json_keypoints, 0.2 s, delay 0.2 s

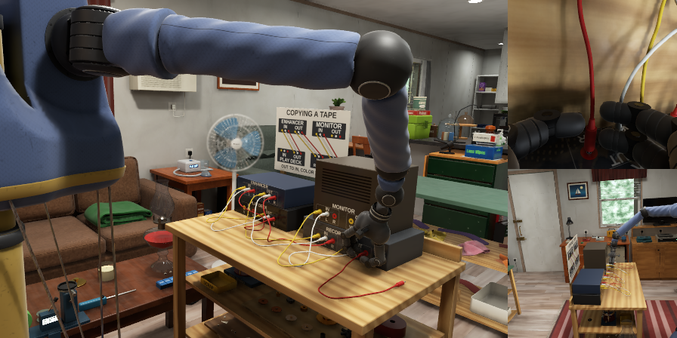R 735 -570 827, 21 38 -90, 16 90 42, 14, tips 0 -19 158, 15 17 160, -15 18 160. Base. Camera -414 -1040 1319, 77 61 -18, 62 -78 3
{"arm": {"points": [709.6, -615.4, 935.0, 732.3, -584.9, 819.9, 737.6, -554.7, 833.9], "thumb": [0.0, -19.1, 158.5], "index": [15.2, 16.6, 160.1], "middle": [-15.2, 17.6, 160.0]}, "base": [0.0, 0.0, 0.000]}

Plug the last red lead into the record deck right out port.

{"arm": {"points": [709.1, -615.1, 934.3, 732.8, -579.5, 821.6, 736.3, -559.5, 830.9], "thumb": [0.0, -13.1, 158.5], "index": [15.2, 11.6, 160.1], "middle": [-15.2, 11.3, 160.0]}}
